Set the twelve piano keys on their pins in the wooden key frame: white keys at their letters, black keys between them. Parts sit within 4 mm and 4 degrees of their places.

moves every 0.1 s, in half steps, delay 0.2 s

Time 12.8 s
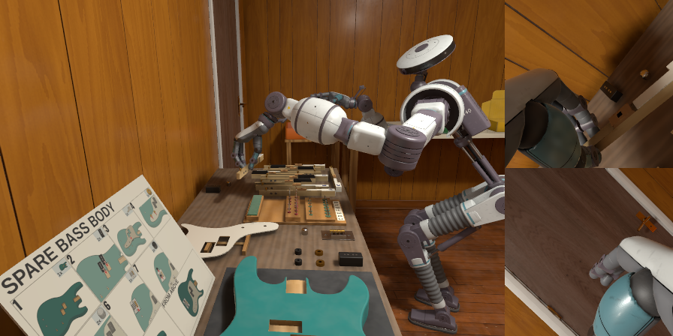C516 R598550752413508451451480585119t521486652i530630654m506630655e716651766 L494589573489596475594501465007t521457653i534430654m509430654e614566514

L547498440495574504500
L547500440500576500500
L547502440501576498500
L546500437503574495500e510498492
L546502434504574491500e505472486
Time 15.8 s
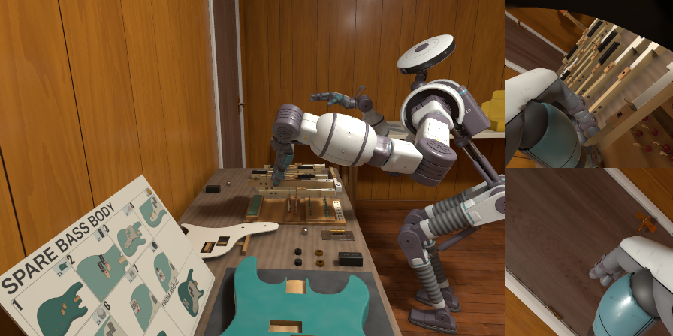C516 R598550752413508451451480585119t521486652i530630654m506630655e716651766 L520594539473596507487503401007t521457653i534430654m509430654e632572505

Le505474493
L502500501e506482495
L499500502e503478495
Le505482496
Le502482497
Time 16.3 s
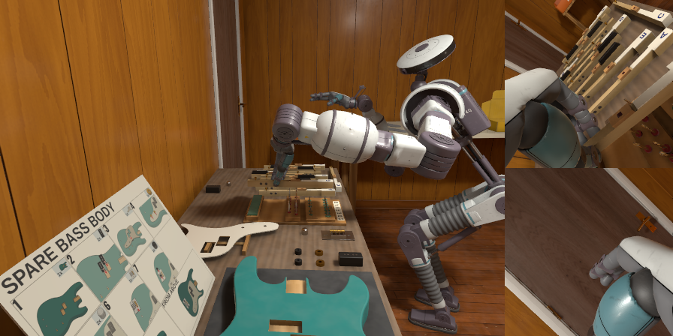C516 R598550752413508452451480585119t521486652i530630654m506630655e716651766 L520594539472596507487503401007t521457653i534430654m509430654e634566503

Le505482496
Le503476495
L500500500
Le502482497
L499498502e505478496
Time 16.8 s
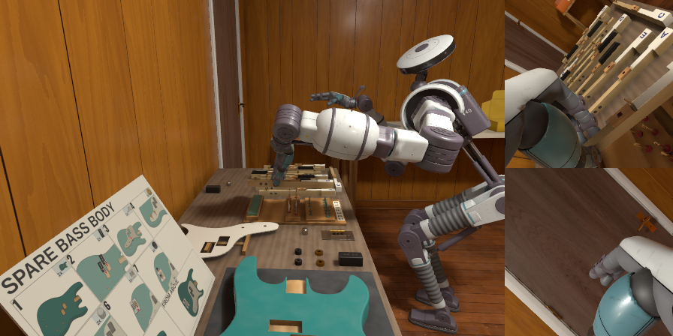C516 R598550752413508452451480585119t521486652i530630654m506630655e716651766 L520594539472596507487503401007t521457653i534430654m509430654e634562502

L502500501e502478497
L502500501e502484497
Re500500500 Le501482498
hold
L500500500e502482501
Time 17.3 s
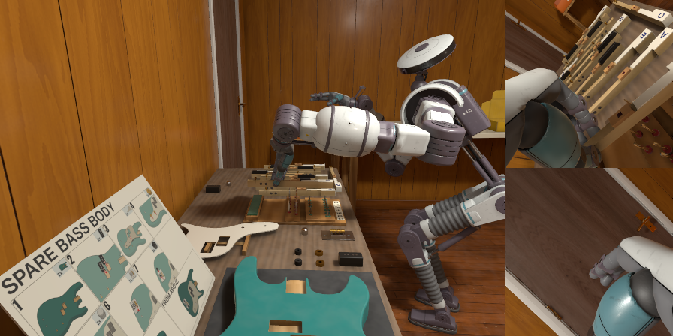C516 R598550752413508452451480585119t521486652i530630654m506630655e717651766 L520594539472596507487503401007t521457653i534430654m509430654e635556501

L500500500e503478499
Le506476499
hold
Lt502483495m499508497e500482500
Le500478500
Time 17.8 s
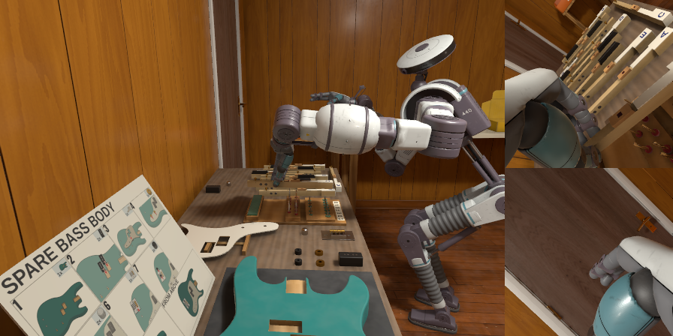C516 R598550752413508452451480585119t521486652i530630654m506630655e716651766 L520594539472596507487503401007t521457653i534430654m509430654e636552501

hold
hold
hold
L500502500
L504506498499500504500
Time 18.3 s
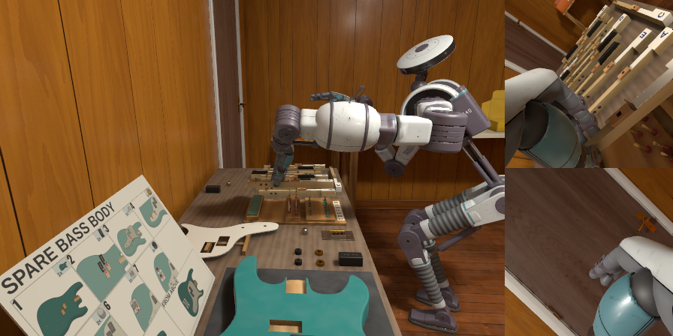C516 R598550752413508452451480585119t521486652i530630654m506630655e716651766 L520594539472596507487503401007t522457653i534430654m509430655e636549501

L508508496500500507500
L508510496498500506500
L504510498
L500514500e506512499
Re501500498 L500518500e501518498
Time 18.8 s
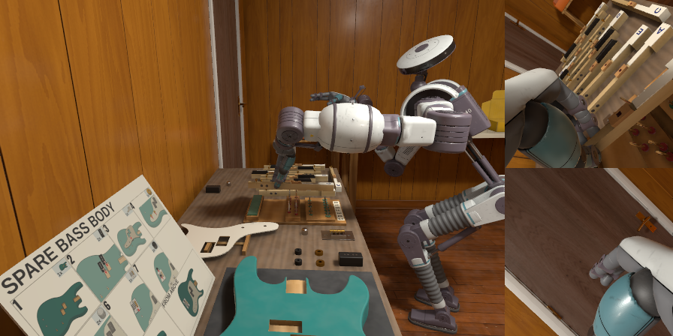C516 R598550752413508451451480585119t521486652i530630654m506630655e716651766 L521595538469595506487502401007t522457653i534430654m509430655e639549500

L500522500e503514499
L500522500e503510499
L501526498e503512499
L500524500e498516499
L497526501501500496500e495512504
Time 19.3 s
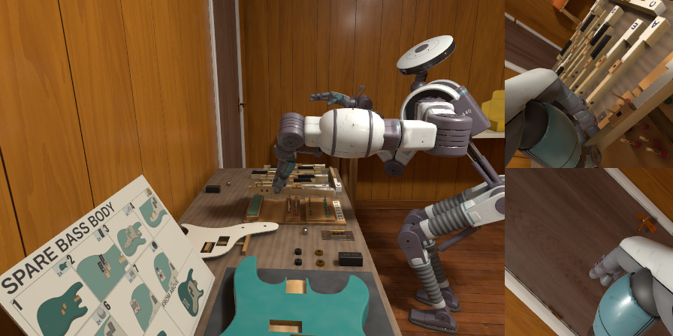C516 R598550752413508452451480585119t521486652i530630654m506630655e716652766 L521601538469595506487502401007t522457653i534430654m509430655e639553500

L497526501500500493500e487512505
L497520501e489510505
Le494508501
L503500499498500499500
hold
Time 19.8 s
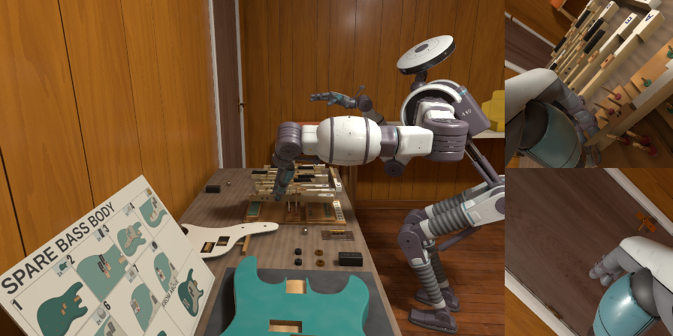C516 R598550753413508452451480585119t521486652i530630654m506630655e716651766 L521607539472596506487502401007t522457653i534430654m509430655e637555500

hold
Lt501488496i498506498m499506497
Lt500496499i499502499m500502499
Lt500501500i500499500m500499500
hold
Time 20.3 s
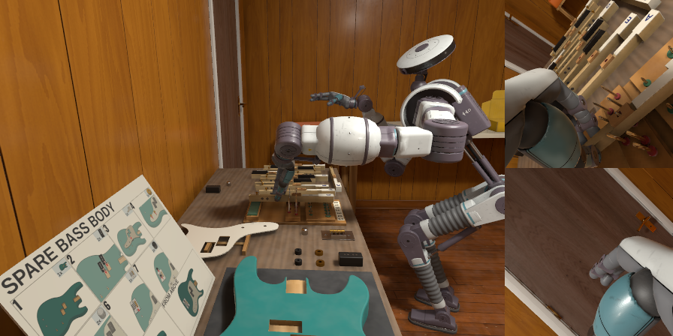C516 R598550752413508452451480585119t521486652i530630654m506630655e716651766 L521607538472596505487502401007t522457653i534430654m509430655e637556500

Li501499500m500499500
Lt500501500i500499500m500499500
Lt500503500i500497500m500497500
Lt500505500i500495500m500494500
Lt500503500
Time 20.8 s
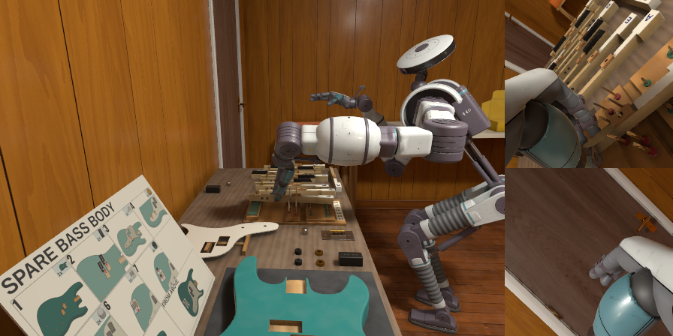C516 R598550752413508452451480585119t521486652i530630654m506630655e716651766 L521607538472596505487502401011t521459653i534428654m509428655e637556500

Lt500501500i500497500
Lt500499500
hold
L500498500
L500484500
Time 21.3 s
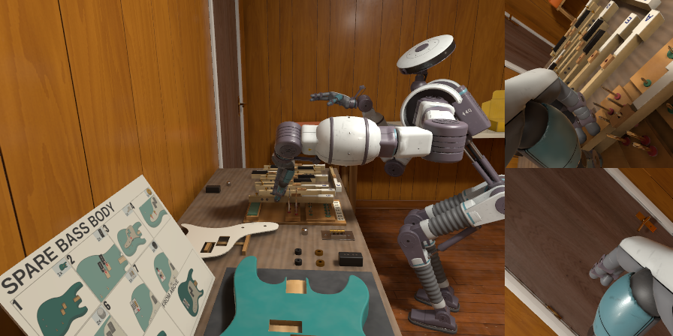C516 R598550752413508452451480585119t521486652i530630654m506630655e716651766 L521607538472596505487502401020t521463653i534423654m509422655e637556500

L500470500
L500474500
L500488500
hold
hold
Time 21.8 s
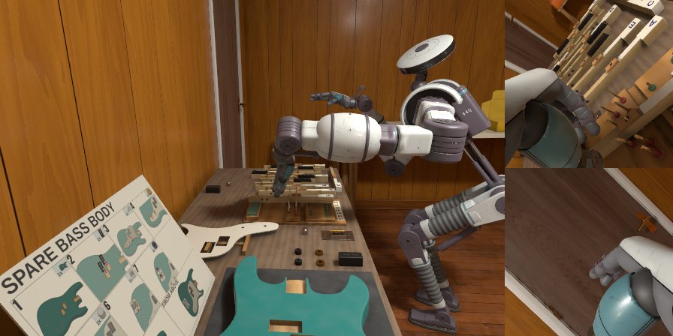C516 R598550752413508452451480585119t521486652i530630654m506630655e716651766 L521603538472596505487502401019t521462653i534422654m509422655e637556500

hold
hold
Ri502500500m501500500
Ri503500500m502500500
Ri503500500m503500500
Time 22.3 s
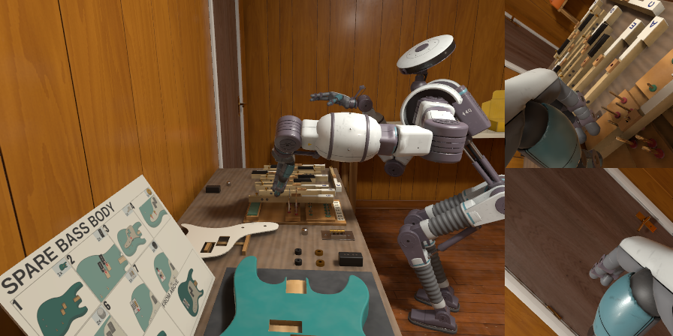C516 R598550752413508452451480585119t521486652i530630654m506630655e716651766 L521602538472596505487502401019t521462653i534422654m509422655e637556501

hold
hold
hold
hold
R504530522508500491500t500501500i500496501m500498500 L500470500
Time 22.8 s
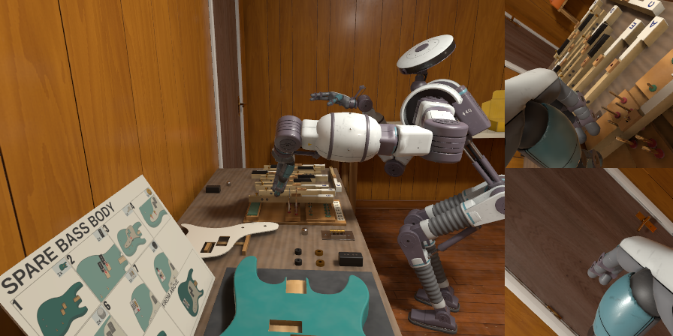C516 R598550752413508452451480585119t521486652i533629654m509630655e716651766 L521602538472596505487502401019t521462653i534422654m509422655e637556501

R511562544517502483500t500505501i500492501m500495500 L500438500
R520584562522502476500t500508501i500490501m500492500 L502404504e491492506
R527592567523500474500t500510501i500490500m500490500 L505388506e488488506
R534596570527498472500t500510501i500490500m500489500 L510376510e483490507
R542598573529496469500t500510500i500490500m500489500 L519374515497500501500e483494507
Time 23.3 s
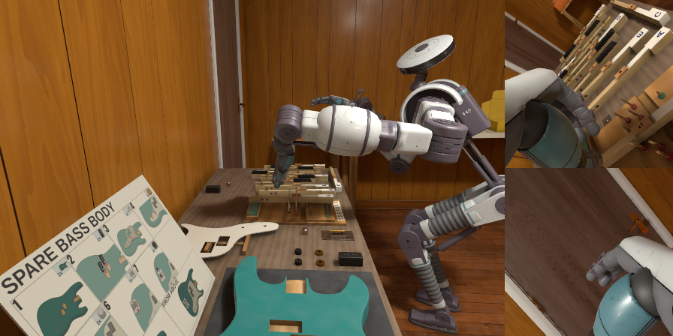C516 R600561760414522454449477583111t522491653i533621655m509625654e729649772 L521591538472596506487502401019t521462653i534422654m509422655e636556501

R551592574529496469500t500511500i501490500m500489500 L535378527494500501500e492496504
R556586573529494469500t500511500i501490500m500489500 L554392542493500503500e503496499
R560580568528492471500t500510500i500490500m500489500 L577426558493500503500e525504488
R563572568528490471500t500510500i500489500m500489500 L595462570494500501500e548512480
R570566568528488471500t500509500i500489500m500489500 L605488577494500501500e556514478
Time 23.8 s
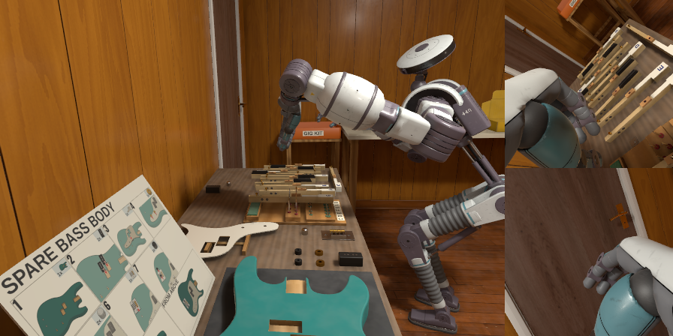C516 R614589780427556461439471574075t522509653i534603655m509606654e768630789 L530558545470595502487498401019t521462653i534422654m509422655e636554501

R579562569530484470500t500510500i500489500m500489500 L608498580494500501500e555514480
R585554571532480468500t500509500i500489500m500489500 L608502582494502501500e557514481
R588544570533478470500t500510500i500489500m500489500e586376520 L608500582496502502500e549510485
R591532568534474468500t500510500i500493500m500489500e568400511 L608504580496502499500e542510488
R590520567534470468500t500511500i500494500m500495500e548424504 L605502577497502501500e533510491
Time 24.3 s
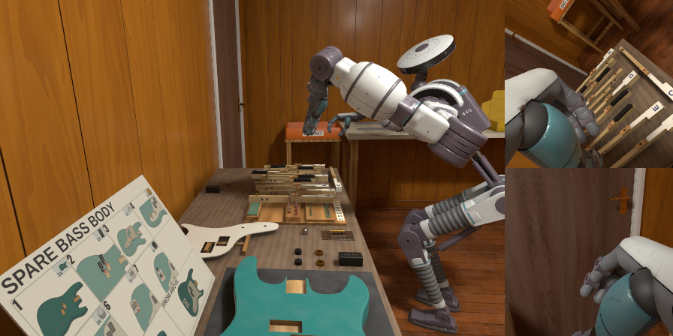C516 R632604797447579470424471559046t522523654i534588655m509590655e791606795 L554555563468595496487491401019t521462653i534422654m509422655e647557497

R585502564536464469500t500510500m500495500 L594502572498502499500e523510494
R578488559537458472500t500503499i500496499m500497499 L584502565498500499500e518508495
R566468553538450473500i500499500m500499500 L568504552e511504498
R550452544538442473500t499500500 L552502541e508500498
R523438530536438476500t500507499i499498499m500498499 L528502522501502498500e503500499
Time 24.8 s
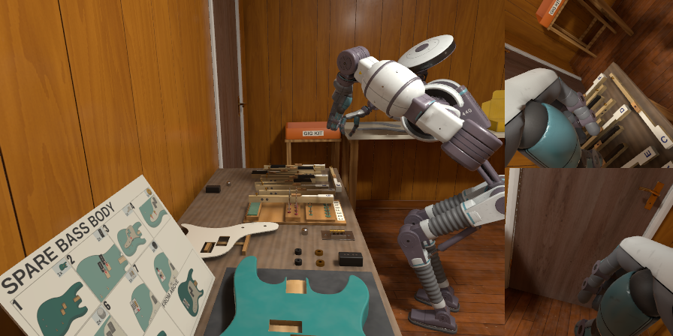C516 R656609814476596486406480526021t522537653i534578655m509579654e803588796 L579555582466594492487487402019t521462653i534422654m509422655e655559495

R497434515531438483500t501512497i499494498m500495498 L510504510
R476438500525442488500t500501500i500501500m500499500
R465446491520448492500t500499500i500501500
R456450482518448495500t499495502i501504501e447336524
R442452472514446500500e433342517
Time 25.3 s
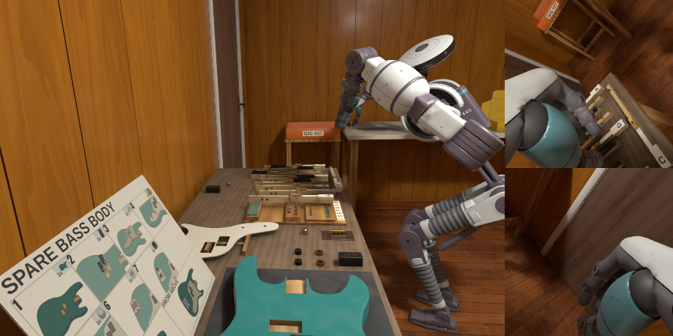C516 R661594821493599508405495471011t522543651i533574654m509576653e797561806 L586556587466594492487486402019t521462653i534422654m509422655e656559495

R428456460510444502500t500498501e418362514
R418458450509444504500 L498500499
R413464440507446507500
R415470436506450509500
R429480441502458508500
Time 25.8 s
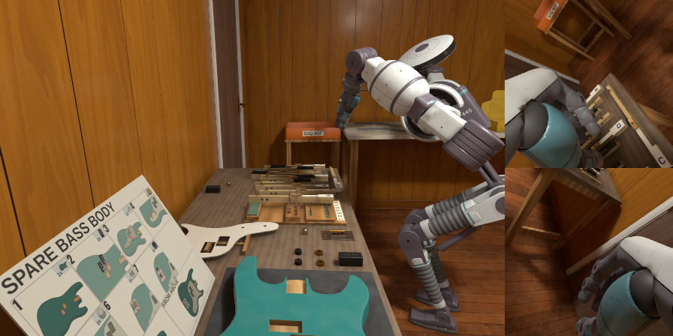C516 R645582814487598516429502430019t521538653i534578655m509578654e778523810 L586556587466594492486487402019t521462653i534422654m509422655e656559495

R449488457500470507500e443488509
R469494474498482506500e468502507
R488496489499492504500e488504504
Re499504502
hold
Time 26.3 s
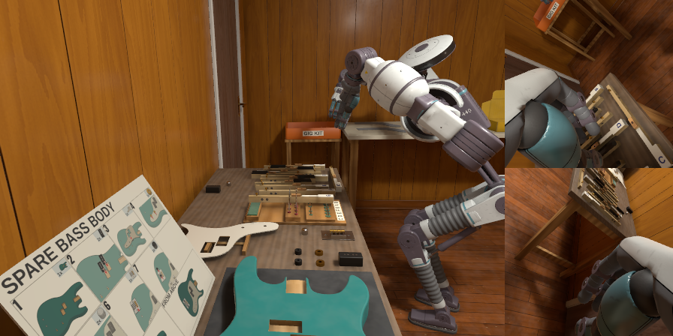C516 R628577800476596512456500410019t521538653i534578655m509578654e759513813 L586556587466594492486487402019t521462653i534422654m509422655e656559495

hold
hold
B500501500
B500503501
B499505501
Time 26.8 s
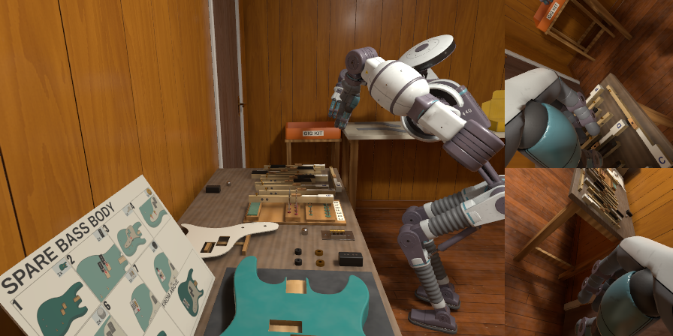C516 R628577800475596512456500410019t521538653i534578655m509578654e760514813 L586556587466594492486487402019t521462653i534422654m509422655e656559495

B499507502
B499510503
B499512503
B498513503
B498515504
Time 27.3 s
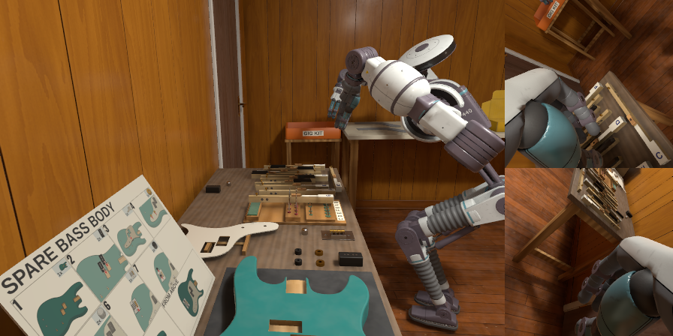C516 R626577797475596512457500410019t521538653i534578655m509578654e757514810 L585556584466594492487487402019t521462653i534422654m509422655e655559492

B498517505
B498519505
B498521505
B497523506
B497524507
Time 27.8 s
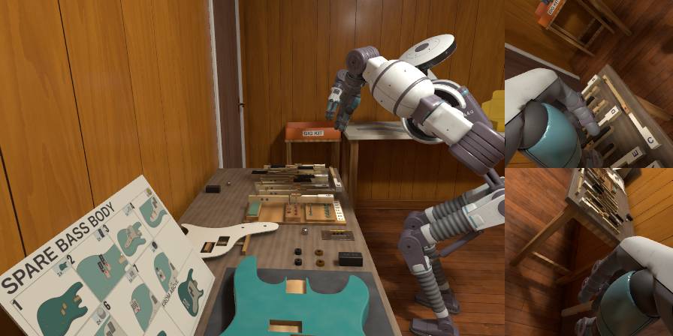C516 R620577788475596512458500409019t521538653i534578655m509578654e752514803 L583556574467594491488487402019t521462653i534422654m509422655e654559483

B497525507
B497527507
B497529508
B496531509
B496532509
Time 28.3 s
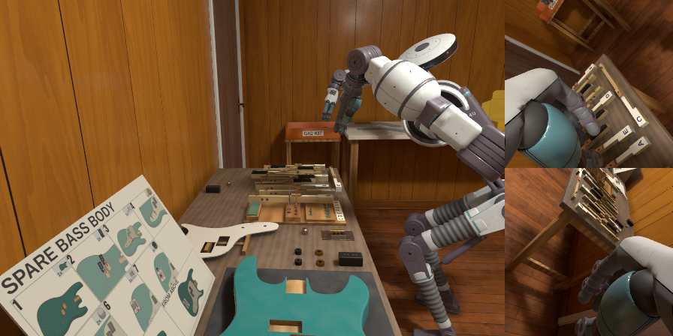C516 R611577774475596511460500408019t521538653i534578655m509578654e742514792 L579556559467594491491487401019t521462653i534422654m509422655e653559470

B496534509
B496535509
B496536509
B495536510
B495538510
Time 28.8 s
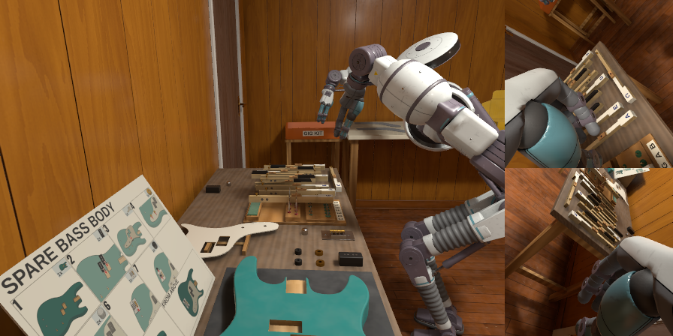C516 R600577755474596510463500407019t521538653i534578655m509578654e731514777 L575556539467594489494487401019t521462653i534422654m509422655e651559452

B495539511
B495540511
B495540511
B495541511
B495542511
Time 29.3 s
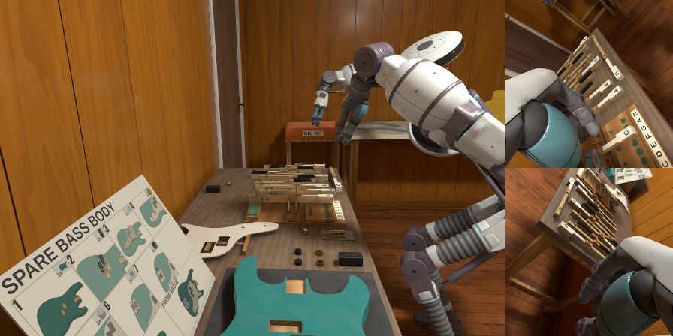C516 R587577729474596509467500406019t521538653i534578655m509578654e715514755 L570556513468594488498487401019t521462653i534422654m509422655e650559427

B495542511
B495543511
B495543512
B495543512
B495543512
